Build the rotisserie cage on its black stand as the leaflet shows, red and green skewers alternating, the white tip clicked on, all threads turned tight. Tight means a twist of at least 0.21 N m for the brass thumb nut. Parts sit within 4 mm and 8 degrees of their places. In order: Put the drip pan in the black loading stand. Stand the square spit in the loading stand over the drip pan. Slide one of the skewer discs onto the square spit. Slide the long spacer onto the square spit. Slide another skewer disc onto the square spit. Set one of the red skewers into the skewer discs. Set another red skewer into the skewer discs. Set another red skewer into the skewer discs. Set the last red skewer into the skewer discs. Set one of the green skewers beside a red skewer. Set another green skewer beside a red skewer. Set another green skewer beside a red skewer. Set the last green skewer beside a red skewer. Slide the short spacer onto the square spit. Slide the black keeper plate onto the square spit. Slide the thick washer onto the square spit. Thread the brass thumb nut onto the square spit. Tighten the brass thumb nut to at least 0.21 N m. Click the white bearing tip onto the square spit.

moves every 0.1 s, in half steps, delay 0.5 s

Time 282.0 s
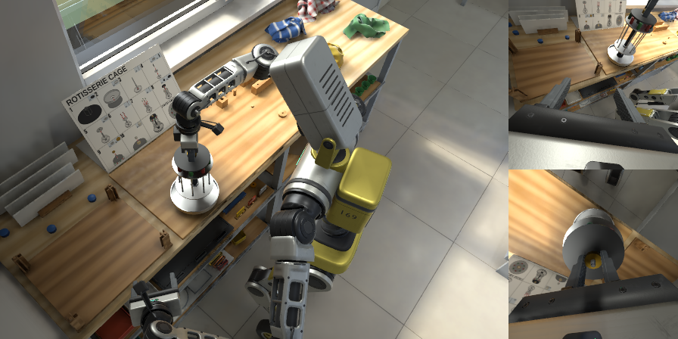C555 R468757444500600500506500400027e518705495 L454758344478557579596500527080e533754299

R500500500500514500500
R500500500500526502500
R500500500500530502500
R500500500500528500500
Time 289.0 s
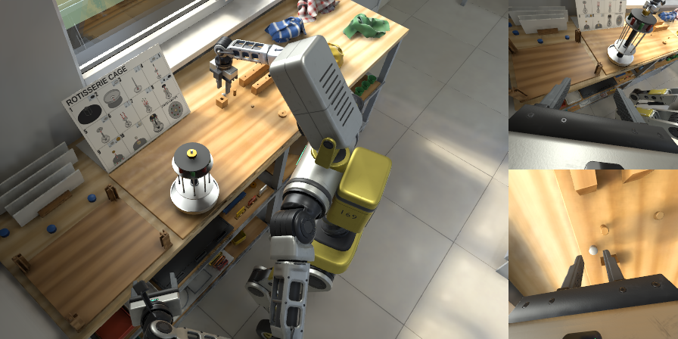C555 R486809569500600500578500437036e547738534 L454758344478557579596500527080e533754299

R500500500500500500464
hold
hold
hold
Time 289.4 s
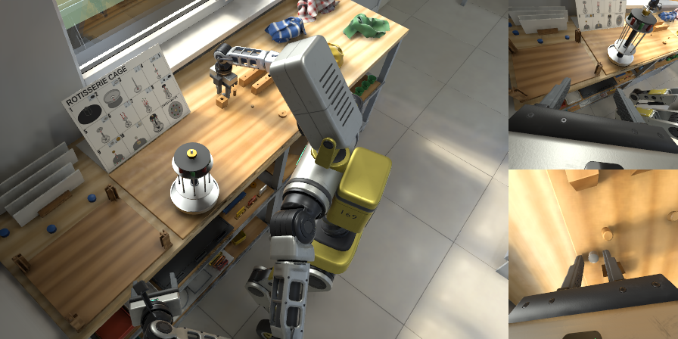C555 R486816569500600500577500437036e545742532 L454758344478557579596500527080e533753299

hold
hold
R500476500
R500450500
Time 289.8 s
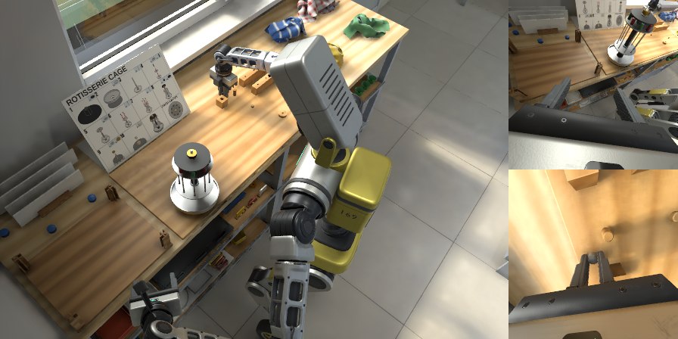C555 R486816569500600500577500437017e545742532 L454758344478557579596500527080e533753299

R500422498
R500408490
R496414462e531446520
R492430430
R490444408
R488452400
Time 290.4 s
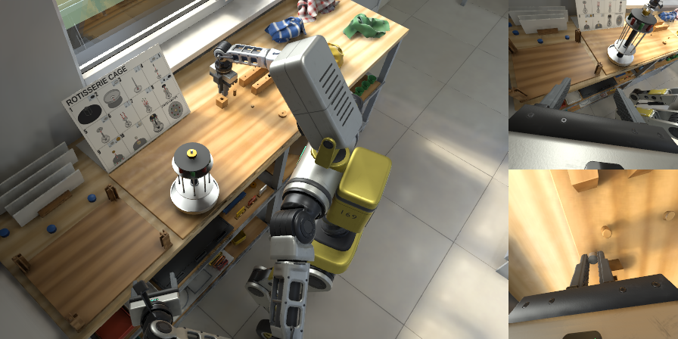C555 R486809569500600500577500437017e548737534 L454758344478557579596500527080e533754299

R488458398
R488458398
R488456398
R488456398
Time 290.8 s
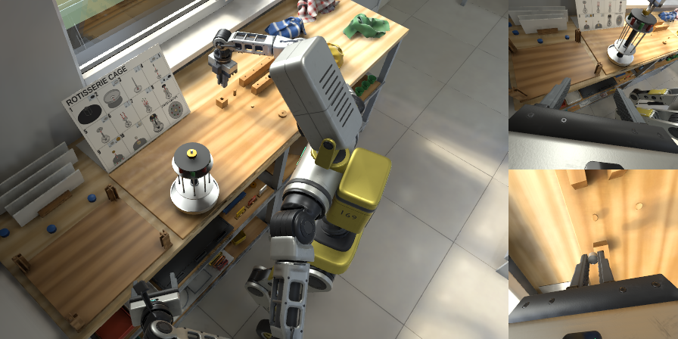C555 R485791558500600501577501437017e554727538 L454758344478557579596500527080e533754299

R486456399
R488456400
R488456400
R488458400
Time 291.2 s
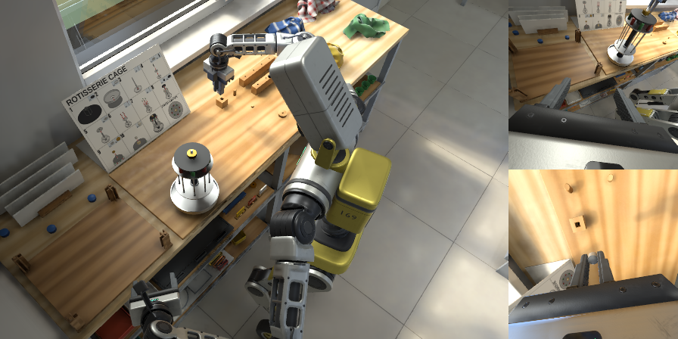C555 R482781536500600501577501437017e554722538 L454758344478557579596500527080e533754299

R486456401e459468468
R488456400
R488456400
R488458400
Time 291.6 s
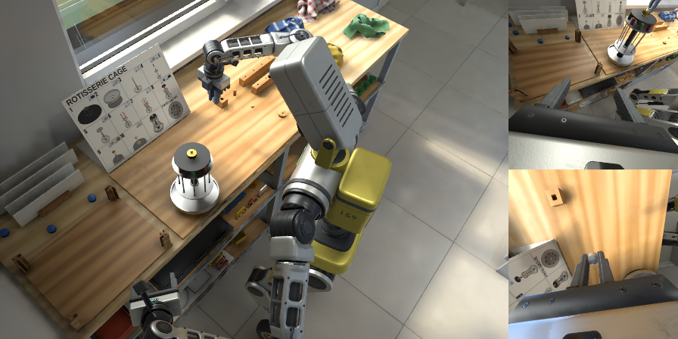C555 R480773517500600501577501437017e550719535 L454758344478557579596500527080e533754299

R488456400
R488456400
R488456398
R486458401
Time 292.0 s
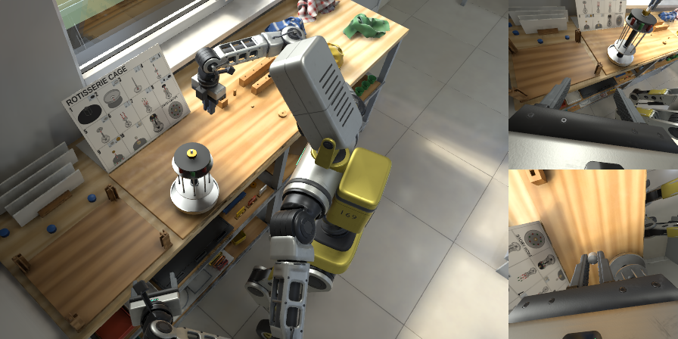C555 R477762493500600500577500437017e539711526 L454758344478557579596500527080e533754299

R486458403
R490462410
R493484436
R495506466
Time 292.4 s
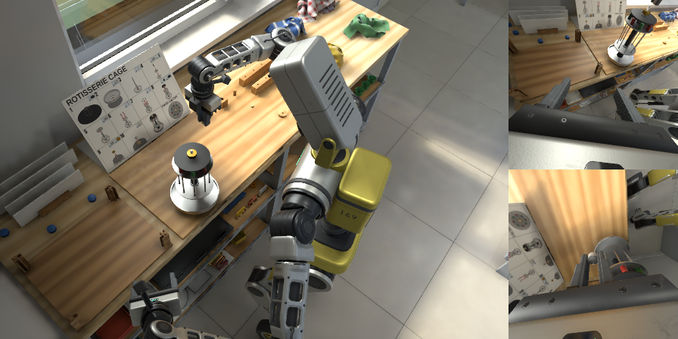C555 R475754473500600500577500437017e531707517 L454758344478557579596500527080e533754299

R498510488
hold
hold
hold
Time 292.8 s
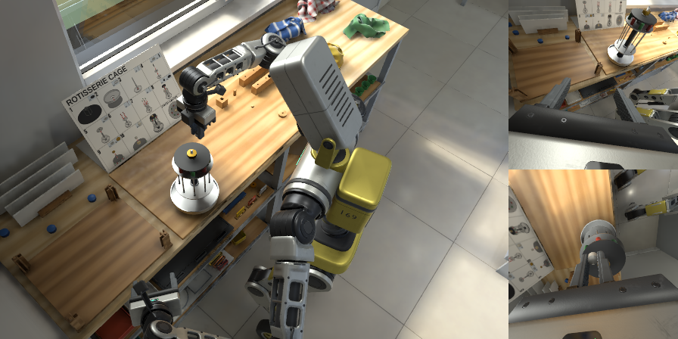C555 R472744450500600500578500437017e522701500 L454758344478557579596500527080e533754299

R489500488
R481502475
R481508477
R489512486
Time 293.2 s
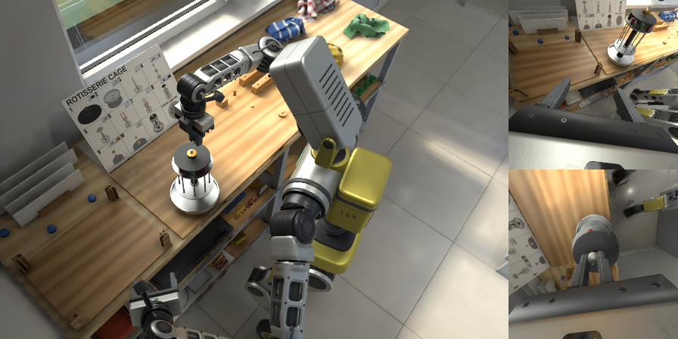C555 R471745448500600500577500437017e521702499 L454758344478557579596500527080e533754299

R495512495
R498512500
R500508500
hold
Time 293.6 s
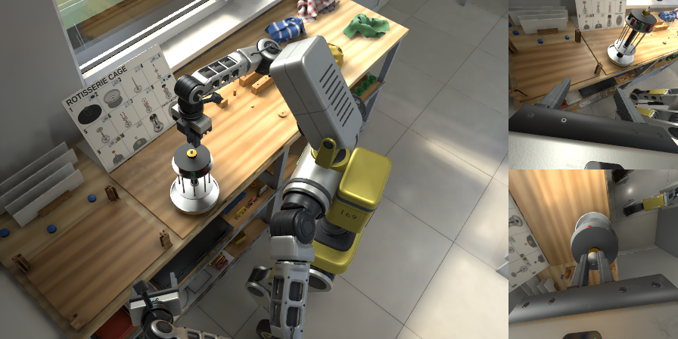C555 R469746444500600500578500437017e519702494 L454758344478557579596500527080e533754299

hold
R500500500
R500504500
R502508500
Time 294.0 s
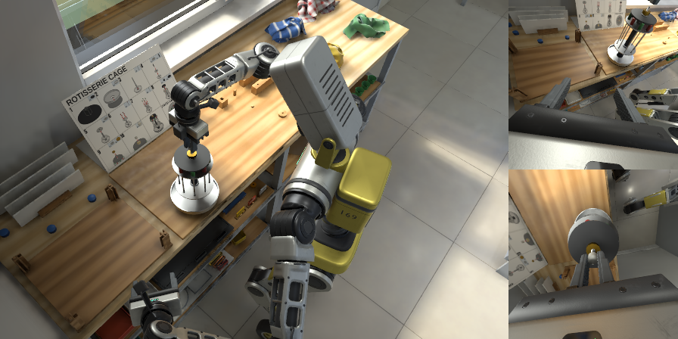C555 R468748443500600500577500437017e519703493 L454758344478557579596500527080e533754299

R502508500
R500508500
R500510500
R500510500
R500510500
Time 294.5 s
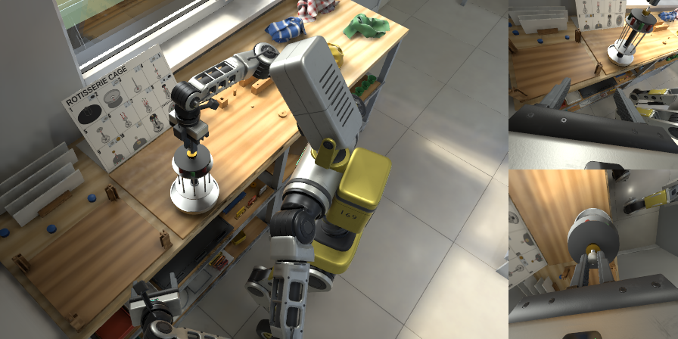C555 R468749443500600500577500437017e519704494 L454758344478557579596500527080e533754299

R500514500
R500516502
R500518502
R500522500
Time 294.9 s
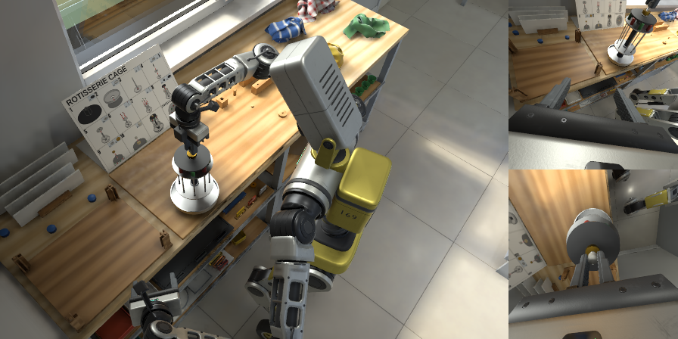C555 R468751443500600500577500437017e518704494 L454758344478557579596500527080e533754299

R500524500
R498528500
R498524502
R498500500500500500500
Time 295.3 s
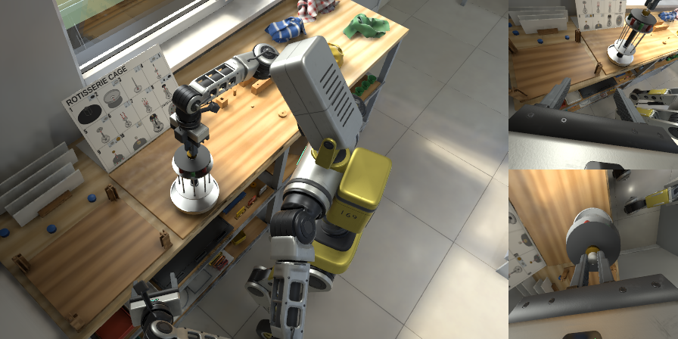C555 R468752443499600500577500437017e518705495 L454758344477557579596500527080e533754299

R498500500500500498500
hold
R502502500
hold
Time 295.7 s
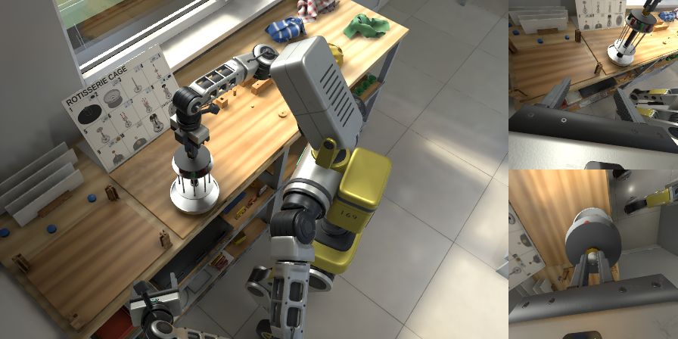C555 R468753443499600500577501437017e518706495 L454758344477557579596500527080e533754299

hold
R500500502
R500498502
R500498500
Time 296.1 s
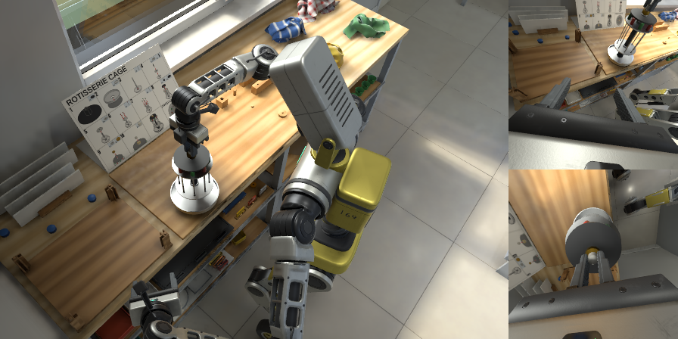C555 R468753443500600499577500437017e518706495 L454758344478557579596500527080e533754299

hold
hold
hold
R500498500500500500513
hold
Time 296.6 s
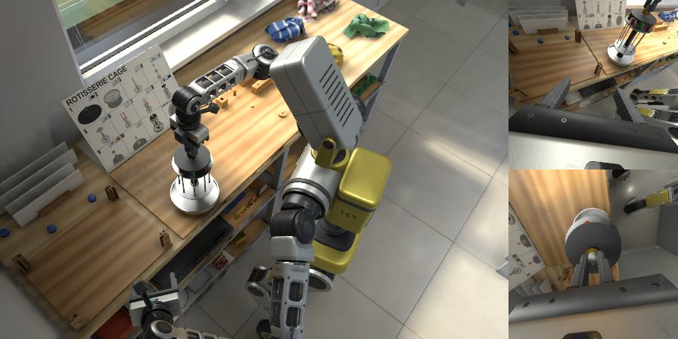C555 R468753443500600499577500437017e518706495 L454758344478557579596500527080e533754299

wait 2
R500488500
R500468500
R515452503
R540444508
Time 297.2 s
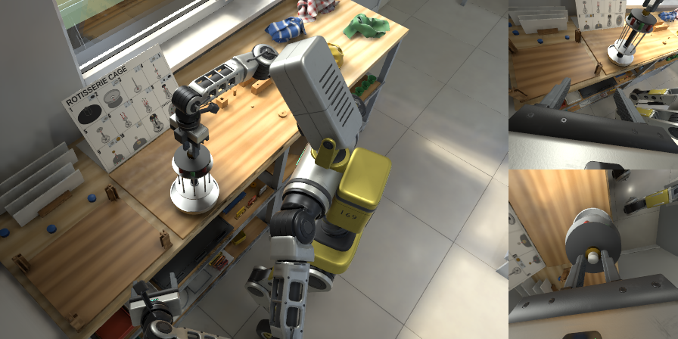C555 R468753443500600500577500437030e518705495 L454758344478557579596500527080e533754299

R569454517
R588474521
R595490524
R594492522
